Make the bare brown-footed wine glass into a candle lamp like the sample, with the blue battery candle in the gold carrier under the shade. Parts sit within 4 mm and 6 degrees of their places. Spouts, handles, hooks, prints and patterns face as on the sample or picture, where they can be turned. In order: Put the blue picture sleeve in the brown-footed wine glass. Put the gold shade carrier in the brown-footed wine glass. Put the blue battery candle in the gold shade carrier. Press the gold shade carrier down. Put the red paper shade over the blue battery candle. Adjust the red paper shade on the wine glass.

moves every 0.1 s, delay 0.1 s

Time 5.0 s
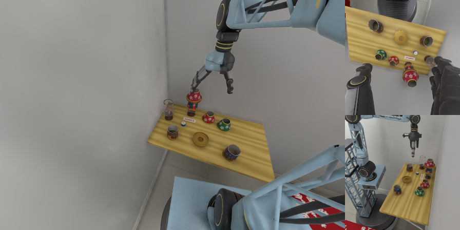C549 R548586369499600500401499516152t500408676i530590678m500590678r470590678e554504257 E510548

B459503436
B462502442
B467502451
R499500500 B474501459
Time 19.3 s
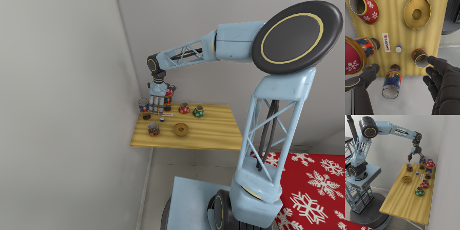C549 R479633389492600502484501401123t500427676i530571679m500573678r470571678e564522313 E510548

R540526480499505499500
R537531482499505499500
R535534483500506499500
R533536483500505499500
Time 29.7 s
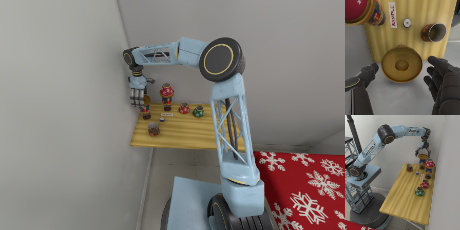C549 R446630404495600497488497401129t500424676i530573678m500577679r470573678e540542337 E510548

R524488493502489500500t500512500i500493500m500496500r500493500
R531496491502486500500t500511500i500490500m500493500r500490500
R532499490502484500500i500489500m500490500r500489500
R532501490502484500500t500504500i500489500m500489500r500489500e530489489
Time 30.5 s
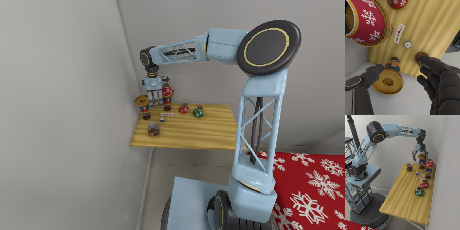C549 R470629398494600502529504404094t500439676i530551678m500557678r470552678e561531327 E510548

R518528496501492500500t500509500i500489500m500489500r500488500
R513531497500494500500t500509500i500495500m500488500r500495500
R509531497500496500500t500509500i500496500m500495500r500495500
R506532498500498500500t500510500m500495500
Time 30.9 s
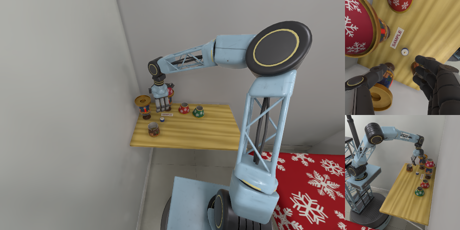C549 R477641396494600502540505408072t500448676i530540678m500543678r470541678e567532327 E510548

R504533498500498500500t500501500i500499500m500499500r500499500
R502533499t500503499i500497499m500496499r500497499
R501531499t500502500i500499500m500498500r500499500
R500526500t500505500m500497500
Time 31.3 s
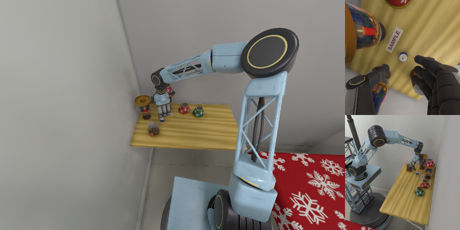C549 R479656395494600502542505409063t500454676i530538678m500540678r470538678e568536332 E510548

R500519500t500505500
R500511499t500502500i500499500r500499500
R500504499t500501500i500501500r500500499
Rt500502500r500501500
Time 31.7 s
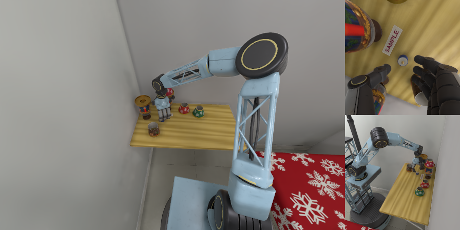C549 R479663395494600502542505409057t500458676i530538678m500538678r470538678e567539335 E510548

R500500500i500501500r500501500
hold
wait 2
R500499501
hold
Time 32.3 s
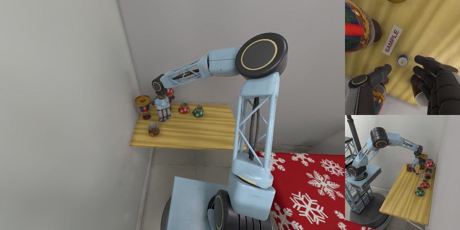C549 R479663395494600502542505409056t500459676i530539678m500538678r470538678e567539335 E510548

R501500501
hold
hold
R500506500t500502500i500498500m500498500r500498500
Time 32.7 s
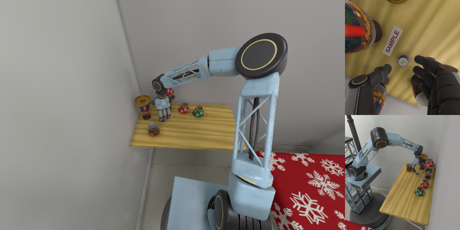C549 R479663396494600502542505409056t500459676i530539678m500538678r470538678e567539335 E510548

R500514499t500505500i500495500m500495500r500495500
R499520499t500505500
R499521500t500505500i500495500m500495500r500495500
R500518500t500502500i500499500m500499500r500499500
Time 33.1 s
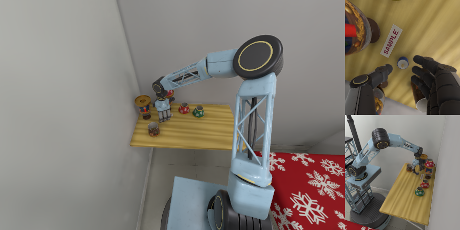C549 R479669395494600502542505409049t500463676i530535678m500535678r470535678e566541338 E510548

R500513500t500505499i500497500m500498500r500498500
R500506499t500501500i500499500m500500501r500500501
Rt500503500i500498500m500498500r500498500
R501500500t500501500m500499500
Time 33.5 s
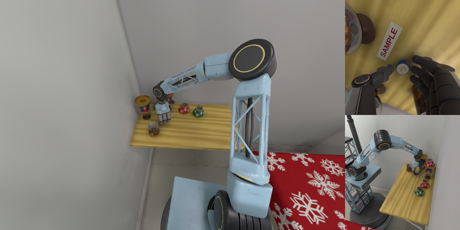C549 R478675395494600502542505409043t500466676i530532678m500532678r470533678e565544340 E510548

Rm500498500r500497500
Rt500504500i500495500m500495500r500495500
Rt500508500i500492500m500492500r500492500
Rt500510500i500490500r500494500
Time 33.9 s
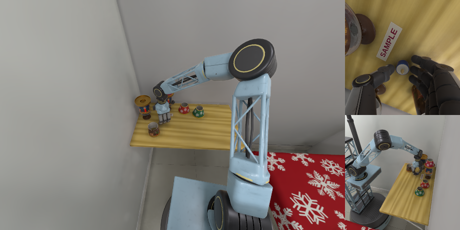C549 R479675396494600502542505409037t500469676i530529678m500529678r470528678e565544340 E510548

Rt500499500i500495500m500499500r500495500
Rt500498500i500495500r500495500
Rt500504499i500500499m500496499r500499500
Rt500509498i500499499m500495499r500499499
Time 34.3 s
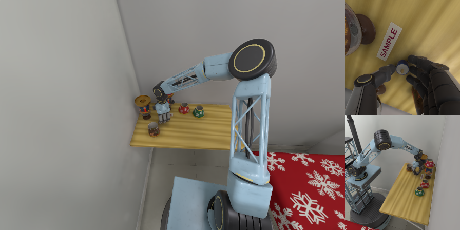C549 R479675396494600502542505409034t500470676i530521678m500528679r470522678e565544340 E510548

R500499500t500511497i500499499m500494498r500498498
R500493500t500509497m500493498r500498499
R500485500t500507498m500491498
R500473500500501501500i500499500
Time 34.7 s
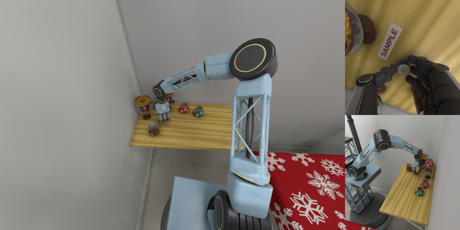C549 R479673396494600502542505409031t500475675i530520677m500529679r470520677e565543339 E510548

R500463500
R500455500500501500500
R498450500500502500500
R496449500
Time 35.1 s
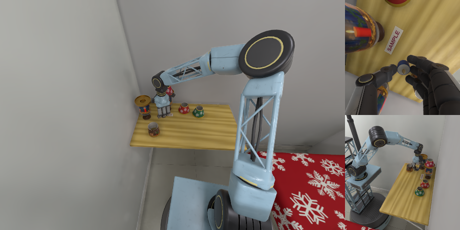C549 R479656396493600503540506409031t500475675i530520677m500529679r470520677e568537333 E510548

R495449502500501500500
R491450504500502499500
R486452505500502499500
R475458507499502500500
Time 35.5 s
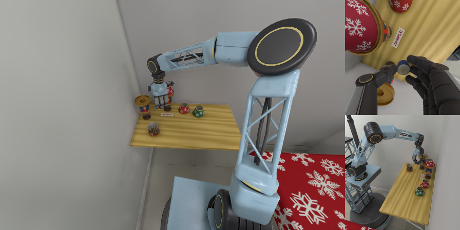C549 R475633397493600503538506408031t500475675i530519677m500529679r470520677e567531325 E510548

R467467511499502500500
R458481513500502500500
R453493513
R458504512500501500500
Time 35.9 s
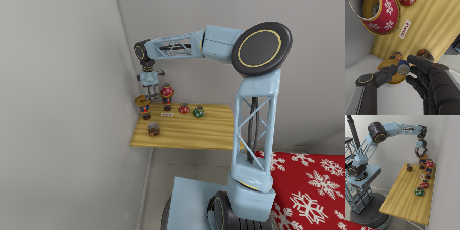C549 R460621401493600503535505407031t500475675i530519677m500529679r470520677e558532328 E510548

R466510511501501500500m500489497
R477510507501501500500
R484507503
R492504502
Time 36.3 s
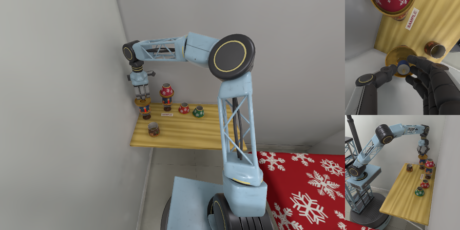C549 R447624405494600503534504406031t500475675i530519677m500529679r470520677e546540336 E510548

hold
hold
hold
R500503500498500500500
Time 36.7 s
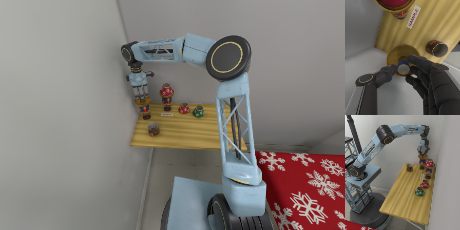C549 R445625405494600503534505406031t500475675i530519677m500529679r470520677e544541337 E510548

R501507501497500499500
R501512503497500498500
R501514501497500498500
R500514500
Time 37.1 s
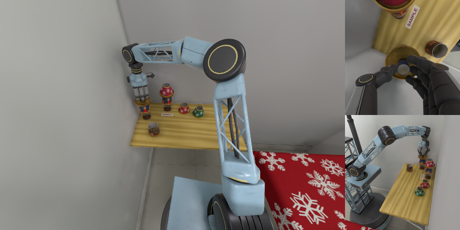C549 R446628405496600499534501406031t500475675i530519677m500529679r470520677e543544339 E510548

R500511500
R500505500
hold
hold
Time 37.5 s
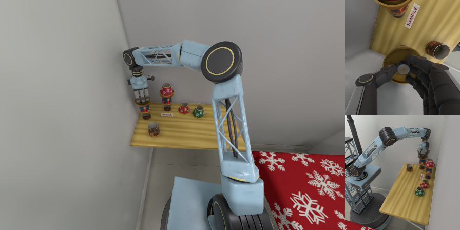C549 R446633406496600498534499406031t500475675i530519677m500529679r470520677e542546341 E510548

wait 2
Rt500504499m500492498
R500501499t500501500m500497499
Rt500499500m500501500
R501500500i500501500r500501500
Rt500499500i500502500m500501500r500502500
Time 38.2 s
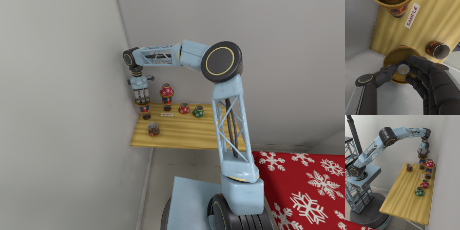C549 R446633405496600498534499406033t500473676i530519677m500530679r470520677e542546341 E510548

R500500500m500502500
Rt500497500i500504500m500504500r500504500
R500499500t500493500i500509501m500507500r500509501
R501493500t500492500i500511501m500509500r500511501
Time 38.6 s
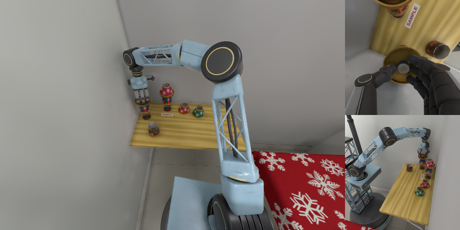C549 R446633405496600498534499406038t500471676i530523677m500532679r470523677e542546341 E510548

R501483500i500509501m500505499r500509501
R503470500500501500500i500506500m500499499
R508461502500502500500i500503500m500496499
R523462505500506501500t500496500i500505500m500501500r500505500
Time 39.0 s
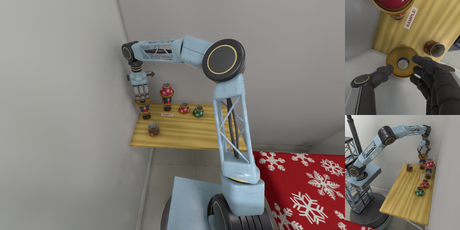C549 R447623406496600498533500406049t500464676i530533678m500537678r470533678e542544339 E510548

R538469508501510502500t500493500i500507500m500505500r500508500
R549480511501512502500t500490500i500510500m500509500r500510500
R551488511501513502500t500488500i500511500m500511500r500511500e533485485
R553493512501513501500i500509500m500508500r500509500
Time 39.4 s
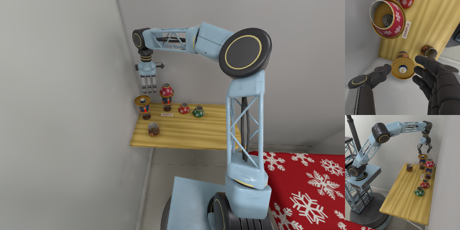C549 R463611410493600500519502402062t500457676i530541678m500542678r470542678e552536332 E510548

R554493511501513501500t500494500
R553492511501514501500
R553492512501514502500r500501500
R555494512501514502500
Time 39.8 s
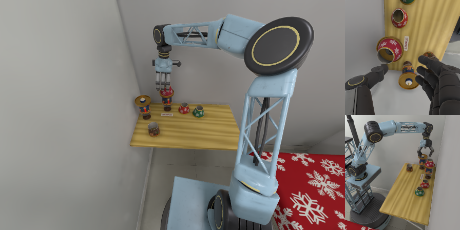C549 R487608415491600504498504400075t500450676i530548678m500548678r470548678e565530324 E510548

R555497512501514501500
R553504512501513500500
R550513511502513501500
R544527509502511501500
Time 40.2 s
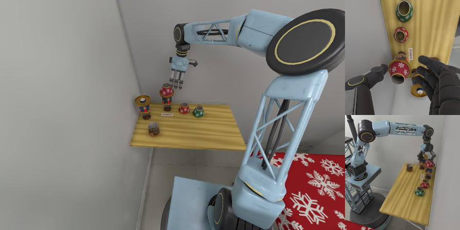C549 R510609421490599508477505403075t500450676i530548678m500548678r470548678e574526317 E510548

R535537507501509500500
R522547505501506500500
R513552503501503500500
R505554501
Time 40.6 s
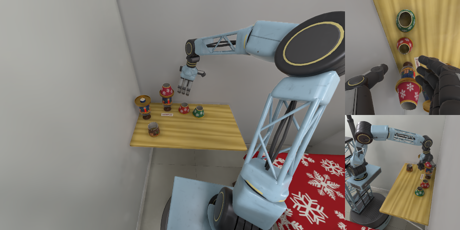C549 R524626424490599511465507406075t500450676i530548678m500548678r470548678e581527316 E510548

R501554500
R499548499
R500540499
R500529499
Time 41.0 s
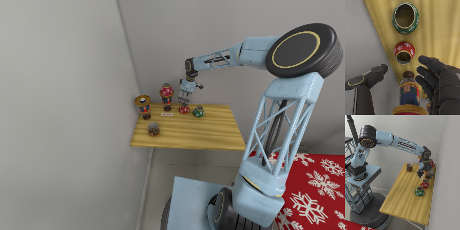C549 R524649424490599511465507407075t500450676i530548678m500548678r470548678e582532323 E510548

R500518500
R499508500
hold
hold
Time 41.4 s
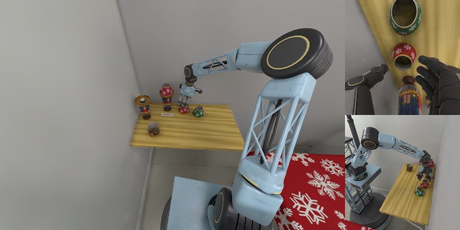C549 R524656424490599511465507407075t500450676i530548678m500548678r470548678e582535327 E510548

hold
R501506500
R501514500
R500520500
R500522500t500501500i500499500m500499500r500499500
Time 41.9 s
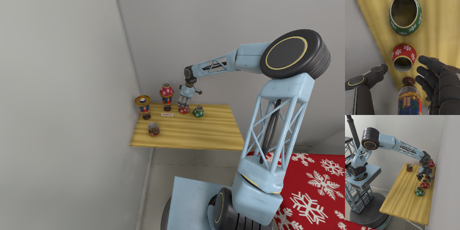C549 R524659424491599511465507407075t500450676i530548678m500548678r470548678e583536328 E510548

R500519499t500503500i500498500m500498500r500498500
R501513500t500501500i500499500m500499500r500499500
R501506500
hold
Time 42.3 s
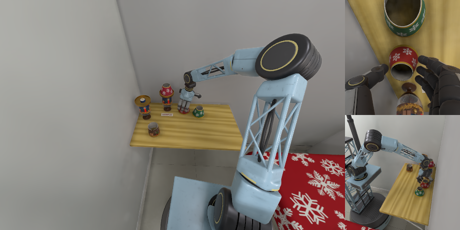C549 R524667424490599511465507407073t500451676i530547678m500547678r470547678e583539331 E510548

hold
Rt500502500i500498500m500498500r500498500
Rt500505500i500495500m500495500r500495500
Rt500509500i500492500m500492500r500491500
Rt500511500i500490500m500489500r500489500
